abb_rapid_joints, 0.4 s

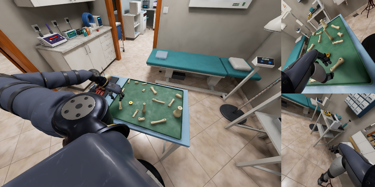R joints 40 124 -41 121 100 -45 23, 383 -492 285, 0 0 -100, 99 -17 0, 96, tips 15 -12 123, 21 106 124, 4 106 125, -13 107 122, -28 104 102. L joints 87 125 -111 114 118 -49 -70, 240 497 67, -1 1 -100, -77 64 1, 27, tips 15 -24 125, 24 -66 126, 6 -66 126, -10 -40 66, -22 -39 60. Torso joints 720. Base. Head 51 48. Camera 100 61 591, 43 52 -74, 77 -63 0
T_ROB_R: MoveAbsJ [40.2,123.7,-41.3,121.0,100.1,-45.5,23.0], vmax, fine, tool0;
T_ROB_R: g_MoveTo 96.0;
T_ROB_R: Set_thumb [14.9,-12.1,123.1];
T_ROB_R: Set_index [21.1,105.7,124.2];
T_ROB_R: Set_middle [3.9,106.3,125.3];
T_ROB_R: Set_ring [-12.5,106.7,121.6];
T_ROB_R: Set_little [-28.2,104.4,102.2];
T_ROB_L: MoveAbsJ [87.0,125.5,-111.2,114.2,118.4,-48.8,-69.8], vmax, fine, tool0;
T_ROB_L: g_MoveTo 27.1;
T_ROB_L: Set_thumb [15.1,-24.2,124.5];
T_ROB_L: Set_index [24.0,-66.2,125.6];
T_ROB_L: Set_middle [5.9,-66.4,125.5];
T_ROB_L: Set_ring [-10.1,-39.7,66.5];
T_ROB_L: Set_little [-21.6,-38.9,59.6];
Set_torso [720.3];
Set_base [0.0,0.0,0.0];
Set_head [50.6,47.6];

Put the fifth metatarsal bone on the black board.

T_ROB_R: MoveAbsJ [40.1,123.7,-41.2,121.0,100.0,-45.5,23.1], vmax, fine, tool0;
T_ROB_R: Set_thumb [14.9,-12.0,123.1];
T_ROB_L: MoveAbsJ [82.6,126.7,-114.6,120.7,111.3,-33.6,-54.5], vmax, fine, tool0;
T_ROB_L: g_MoveTo 17.5;
T_ROB_L: Set_thumb [15.0,-32.9,123.0];
T_ROB_L: Set_index [23.5,-61.8,124.1];
T_ROB_L: Set_middle [5.8,-62.8,123.9];
T_ROB_L: Set_ring [-10.1,-40.4,63.7];
T_ROB_L: Set_little [-20.6,-38.9,57.5];
Set_head [50.5,47.6];
